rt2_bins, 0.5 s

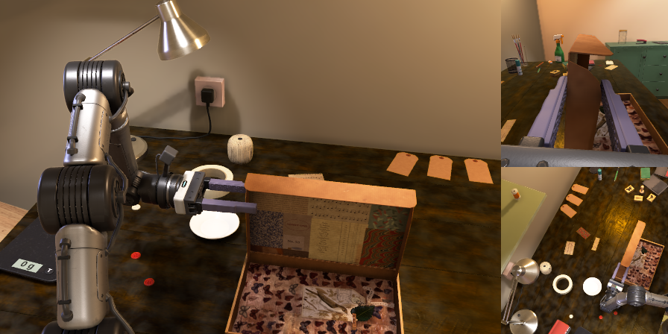R 401 -131 216, -2 -100 2, -99 2 -12, 40. Camera -335 -250 764, 83 14 -54, 17 -99 0

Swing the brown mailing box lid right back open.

0 174 127 129 128 201 128 136
